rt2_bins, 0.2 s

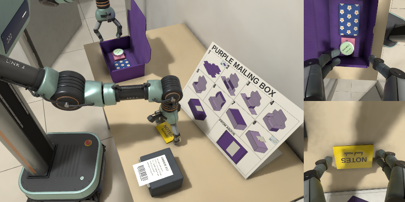R 620 -169 818, -1 1 -100, -47 88 1, 105, tips 0 -62 146, 12 60 147, -12 60 147. L 361 306 929, 6 -13 -99, -94 -34 -1, 65, tips 0 42 145, 12 -40 147, -12 -41 146. Base. Camera 556 -707 1623, 1 65 -76, 100 -2 -1

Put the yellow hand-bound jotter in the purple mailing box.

0 128 129 125 128 128 128 48 128 128 128 128 127 128 128 128 128 128 128 128 128 128 128 123 128 128 128 128 128 128 128 128 128 128 128 128
